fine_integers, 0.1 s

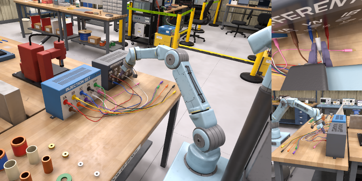R 716 -260 995, 50 -1 -87, -2 -100 0, 11. Camera 37 811 1596, 40 -77 -50, -87 -49 6
71569,-25972,99490,30347,-321,8080,1141

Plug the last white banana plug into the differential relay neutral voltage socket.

71913,-26042,99462,30332,-377,8083,0
